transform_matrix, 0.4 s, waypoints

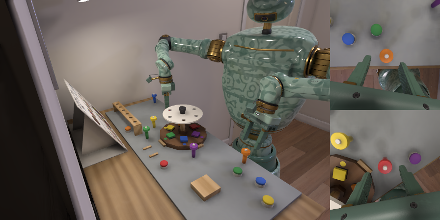R 382 -333 111, 0 0 -100, -64 -77 0, 54. L 405 137 113, 26 -11 -96, -40 -91 0, 54. Base. Camera 1019 376 550, -59 -67 -45, -73 68 -5
right matrix: 0.770 -0.638 -0.003 0.382 -0.638 -0.770 -0.003 -0.333 -0.001 0.004 -1.000 0.111; gripper: 0.054
left matrix: 0.877 -0.405 0.259 0.405 -0.389 -0.914 -0.111 0.137 0.282 -0.004 -0.959 0.113; gripper: 0.054
base: 0.000 0.000 0.000

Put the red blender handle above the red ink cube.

right matrix: 0.770 -0.638 -0.004 0.381 -0.638 -0.770 -0.003 -0.333 -0.001 0.004 -1.000 0.077
left matrix: 0.877 -0.405 0.259 0.405 -0.389 -0.914 -0.111 0.137 0.282 -0.003 -0.959 0.113
